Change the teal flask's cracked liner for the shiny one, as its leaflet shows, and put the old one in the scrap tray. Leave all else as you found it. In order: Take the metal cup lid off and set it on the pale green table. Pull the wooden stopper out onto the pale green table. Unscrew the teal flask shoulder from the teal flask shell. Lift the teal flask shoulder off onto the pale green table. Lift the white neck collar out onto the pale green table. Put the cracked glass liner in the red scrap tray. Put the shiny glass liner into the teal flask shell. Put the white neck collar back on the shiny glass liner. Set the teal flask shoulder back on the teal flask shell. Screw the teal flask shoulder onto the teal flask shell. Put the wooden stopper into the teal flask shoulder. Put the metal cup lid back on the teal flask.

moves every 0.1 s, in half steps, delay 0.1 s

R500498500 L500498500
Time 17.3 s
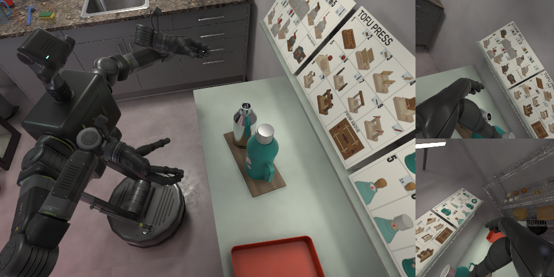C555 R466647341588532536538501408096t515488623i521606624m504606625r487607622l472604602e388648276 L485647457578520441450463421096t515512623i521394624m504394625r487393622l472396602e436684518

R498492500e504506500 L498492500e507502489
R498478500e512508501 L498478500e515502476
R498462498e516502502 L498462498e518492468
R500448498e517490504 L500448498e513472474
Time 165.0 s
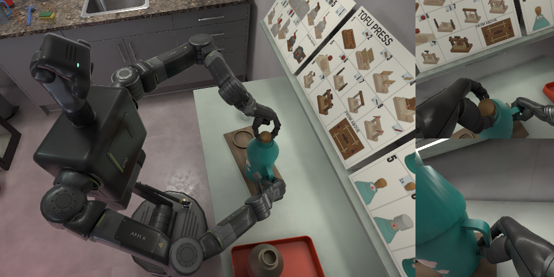C555 R549738365488571570599500517000t514540623i523547624m506549625r490541561l479540555e471681282 L542685383509594467403501477037t515482625i524430625m507429625r490457556l478458551e485650467

Lt500502500i500498500m500497500
Lt500502500i500497500m500496500
Lt500508500i500491501m499489501r500500503l501502502
Lt500512500i500485501m499482501r500501504l500501503
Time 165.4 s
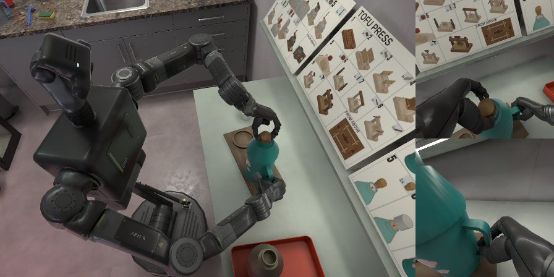C555 R549738365488571570599500517000t514540623i523547624m506549625r490541561l479540555e471681282 L542685383508594467403500477045t515485625i524425625m507425624r490458557l478458551e485650467

Lt500513500i500484500m499476500r500502507l501502506
Lm500488500l500501504
Lm500498500r500500503
Li500498500m500504500r500500502l500500502
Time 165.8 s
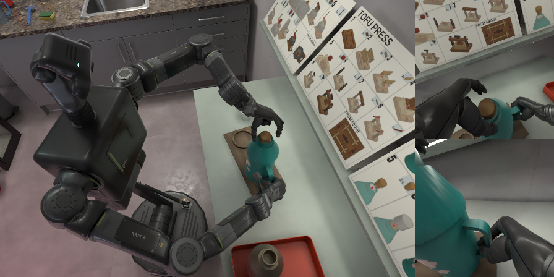C555 R549738365488571570599500517000t514540623i524547625m506549625r490541561l479540555e471681282 L542686383508594467403500477075t515497625i524410625m506406625r490459563l478460557e485650467

L496484501r500500502
L495464509500498500500
L490458520498494499500r500500502l500500501
Ri500502500 L483474531496488499500
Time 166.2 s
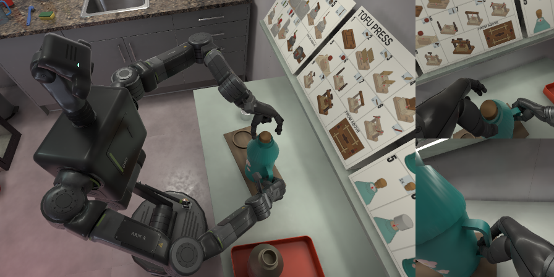C555 R549738365488571570599500517000t514540623i524547625m506549625r490541561l479540555e471681282 L542681385509594466403500475074t515498625i524409626m506409625r490459565l478460558e484648468

Ri500499499m500496499 L477504546494484498500
L471530563490482497500
Ri501503500m500499499 L466550580488480497500l501501501
L464560590487480494500e410514573
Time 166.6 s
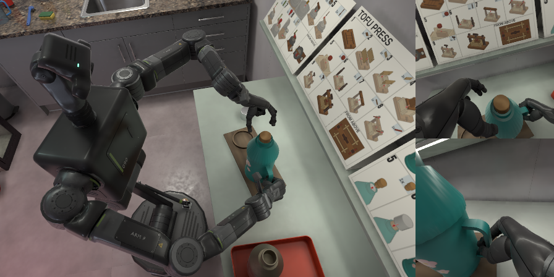C555 R549738365488571570599500517000t514539623i523546624m506548625r490541561l479540555e471681282 L537685397515591462407500464074t515498625i524409626m506409625r490459566l478461559e474651478

L465564594489478495500
L469564591491478495500
Rm500499500 L473570592495478497500
L477568593497480497500
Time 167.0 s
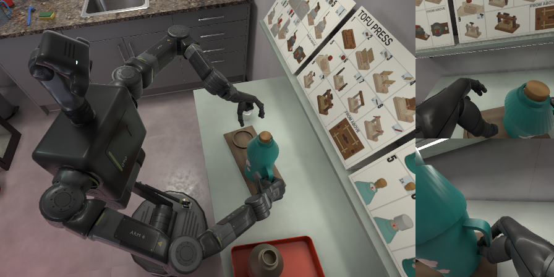C555 R549738365488571570599500517000t514540623i523547624m506549625r490541561l479540555e471681282 L532698415524588459413500450074t515498625i524409626m506409625r490459567l479461560e457652490

L481566594498480499500
L485566595500478500500
L491566595503478503500
L494566594505478503500
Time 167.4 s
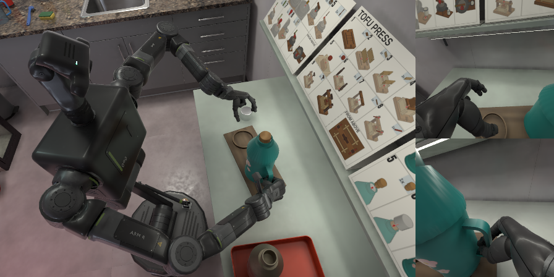C555 R549738365488571570599500517000t514540623i523547624m506549625r490541561l479540555e471681282 L529712434529588462421500438074t515498625i524409626m506409625r490459567l479461560e445650494

L498566595507478504500
L501566596507478506500
L506562595507478506500
L508562593506478508500
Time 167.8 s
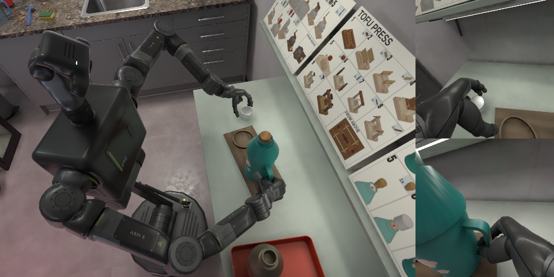C555 R549738365488571570599500517000t514540623i523547624m506549625r490541561l479540555e471681282 L530726454531590470431500427074t515498625i524409626m506409625r490459567l479461560e442650495

L509556583507480506500
L509546567505484505500
L505528543503490503500
L501512519
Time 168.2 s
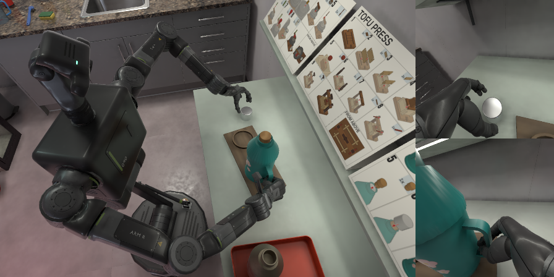C555 R549738365488571570599500517000t514540623i523547624m506549625r490541561l479540555e471681282 L532736468530592476439499420074t515498625i524409626m506409625r490459567l479461560e444652494

hold
hold
hold
hold
L503516497
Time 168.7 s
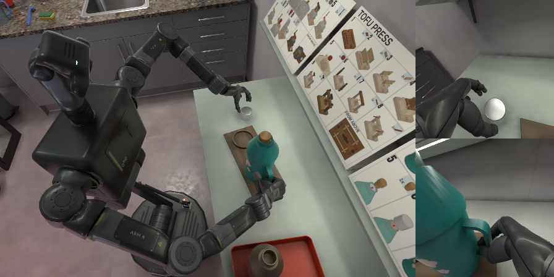C555 R549738365488571570599500517000t514540623i523547625m506549625r490541561l479540555e471681282 L532736469530593477440499420074t515498625i524409626m506409625r490459567l479461560e444652494

L508534492
L509546488
L512544487e533522486
L509538488
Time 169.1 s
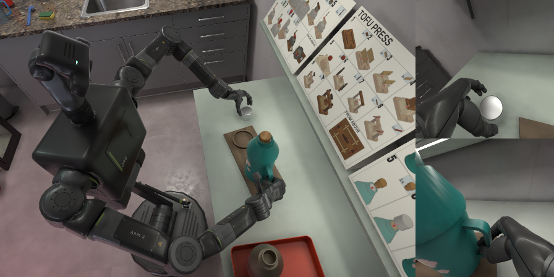C555 R549738365488571570599500517000t514540623i523547625m506549625r490541561l479540555e471681282 L534745467530593477440499420074t515498625i524409626m506409625r490459567l479461560e449656492

L509526490
L503514495
hold
hold
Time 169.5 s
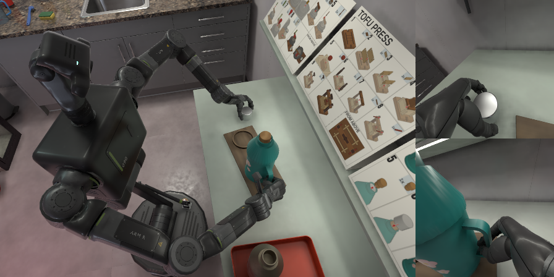C555 R549738365488571570599500517000t514540623i523547625m506549625r490541561l479540555e471681282 L536748466530593477440500420074t515498625i524409626m506409625r490459567l479461560e452658491

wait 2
Lt500496500i500504500m500505500
hold
Lt500496500i500504500m500505500
Ri500502500 Lt500496500i500504500m500505500
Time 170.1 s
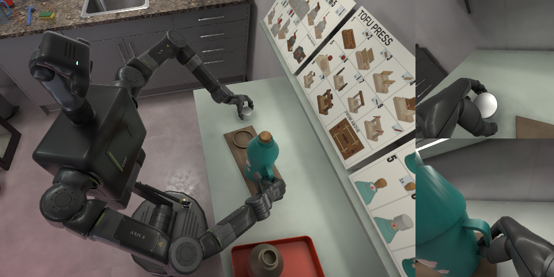C555 R549738365488571570599500517000t514540623i523547625m506549625r490541561l479540555e471681282 L536748466530593477440500420066t515494625i524413626m506413625r490459567l479461560e452658491

Lt500496500i500505500m500505500
Lt500496500i500505500m500505500
Lt500496500i500505500m500501500
Lt500501500i500505500m500499500
Ri501502500 Lt500499500i500501500m500501500
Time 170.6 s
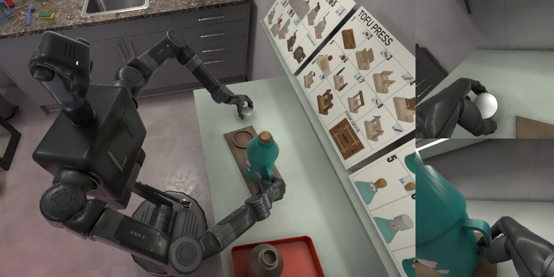C555 R549738365488571570599500517000t514540623i523547625m506549625r490541561l479540555e471681282 L536748466530593477440500420059t515492625i524418626m506417625r490459567l479461560e452658491

Lt501484499i499506499m500508499r500500498l500499498
Lt502468495i498513498m500515497r500500497l500500497
Lt503460491i498519497m499519495r500500497l501500497
L497484495r500500497l501500497
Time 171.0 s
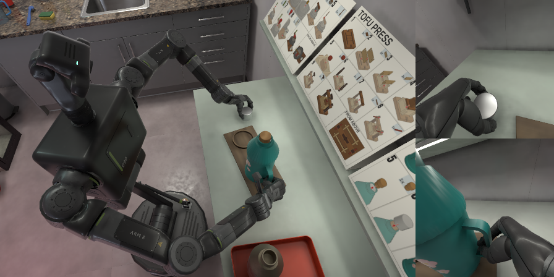C555 R549738365488571570599500517000t514540623i523547625m506549625r490541561l479540555e471681282 L536748466530593477440500420055t515489624i524419625m506418625r490459564l479461557e452658491

L498458491500506500500t503460490i498521496m500521494r500500497
L499430479500512500500r500500497l500500498
L501410459500518500500r500500497l500500498
L503400443500520500500
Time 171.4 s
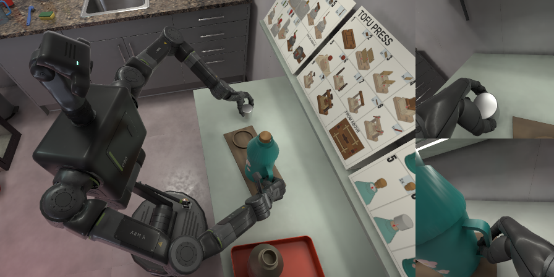C555 R549738365488571570599500517000t514540623i523547625m506549625r490541561l479540555e471681282 L536737462528593475435499424055t515489625i524420625m506419625r490460560l479461554e448654493

L505396433501522498500r500499497l500499498
L504400431500522500500
L504402431500522500500
L505402429500522500500r499499498l500499499
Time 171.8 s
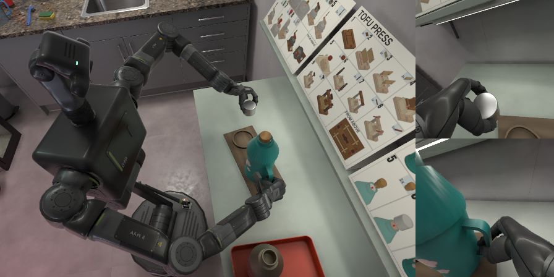C555 R549738365488571570599500517000t514540623i523547625m506549625r490541561l479540555e471681282 L537718449525593471424500435055t515489625i524420625m506419625r490459558l479460552e447651494

L503404426500522500500
L504406424500524500500
L504406422500524500500
L504412422500522500500
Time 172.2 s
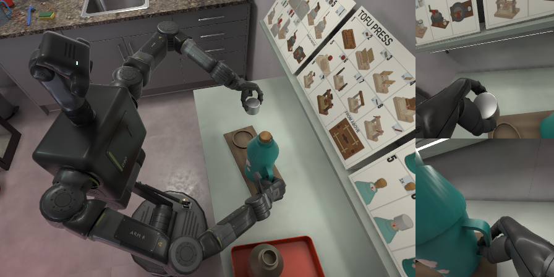C555 R549738365488571570599500517000t514540623i523547625m506549625r490541561l479540555e471681282 L538699434520593468415500447055t515489625i524420625m506419625r490458556l478459551e451650492

L505420427500520500500e541488484
L505426427500518500500
L505430427500518500500
L502436422500518500500
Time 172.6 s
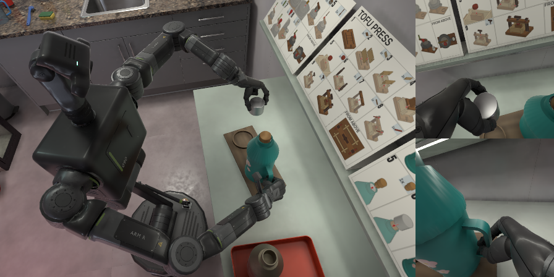C555 R549738365488571570599500517000t514540623i523547625m506549625r490541561l479540555e471681282 L539685420516593466409500459055t515489625i524420625m506419625r490458556l478459551e460648488

L503442418500518500500
L504448416498518499500
L506458417498518499500
L503470428500514500500
